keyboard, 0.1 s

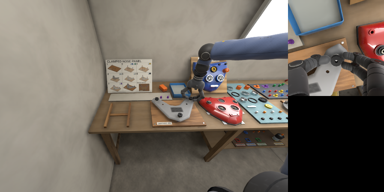R 360 530 603, 0 100 -1, 95 0 -30, 31, tips 0 -27 159, 15 26 160, -15 26 160. Base. Camera 599, 0 64 77, 100 0 0

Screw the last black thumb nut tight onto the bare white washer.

> x4 thumb 0 2 0 index 0 -3 0 middle 0 -3 0
